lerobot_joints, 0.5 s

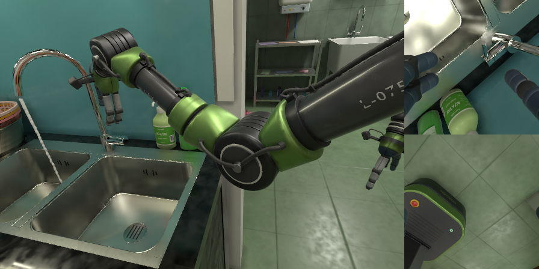R joints -27 34 55 37 -103 70, 553 91 774, 1 1 -100, 77 -64 0, 126, tips 0 -75 146, 12 74 147, -12 74 147. L joints 69 41 81 14 -58 161, 377 905 1046, 19 38 -90, 57 71 42, 66, tips 0 42 146, 12 -41 147, -12 -41 147. Torso joints 590. Camera -127 469 1270, 84 26 -48, 25 -96 -8
{"right_j1.pos": -26.7, "right_j2.pos": 34.3, "right_j3.pos": 54.5, "right_j4.pos": 37.4, "right_j5.pos": -103.0, "right_j6.pos": 70.0, "right_grip.pos": 100, "right_thumb_x.pos": 0.0, "right_thumb_y.pos": -74.8, "right_thumb_z.pos": 145.6, "right_index_x.pos": 11.5, "right_index_y.pos": 73.6, "right_index_z.pos": 146.7, "right_middle_x.pos": -11.5, "right_middle_y.pos": 73.6, "right_middle_z.pos": 146.7, "left_j1.pos": 68.8, "left_j2.pos": 40.9, "left_j3.pos": 80.6, "left_j4.pos": 14.0, "left_j5.pos": -57.8, "left_j6.pos": 161.2, "left_grip.pos": 53, "left_thumb_x.pos": 0.0, "left_thumb_y.pos": 42.5, "left_thumb_z.pos": 145.5, "left_index_x.pos": 11.5, "left_index_y.pos": -41.1, "left_index_z.pos": 146.9, "left_middle_x.pos": -11.5, "left_middle_y.pos": -41.1, "left_middle_z.pos": 146.9, "t1.pos": 590.2}

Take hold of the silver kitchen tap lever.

{"right_j1.pos": -26.7, "right_j2.pos": 34.0, "right_j3.pos": 55.9, "right_j4.pos": 37.6, "right_j5.pos": -103.9, "right_j6.pos": 70.7, "right_grip.pos": 100, "right_thumb_x.pos": 0.0, "right_thumb_y.pos": -74.8, "right_thumb_z.pos": 145.6, "right_index_x.pos": 11.5, "right_index_y.pos": 73.6, "right_index_z.pos": 146.7, "right_middle_x.pos": -11.5, "right_middle_y.pos": 73.6, "right_middle_z.pos": 146.8, "left_j1.pos": 68.8, "left_j2.pos": 44.9, "left_j3.pos": 82.7, "left_j4.pos": 13.2, "left_j5.pos": -63.7, "left_j6.pos": 162.8, "left_grip.pos": 53, "left_thumb_x.pos": 0.0, "left_thumb_y.pos": 42.9, "left_thumb_z.pos": 145.5, "left_index_x.pos": 11.5, "left_index_y.pos": -41.5, "left_index_z.pos": 146.9, "left_middle_x.pos": -11.5, "left_middle_y.pos": -41.5, "left_middle_z.pos": 146.9, "t1.pos": 539.7}
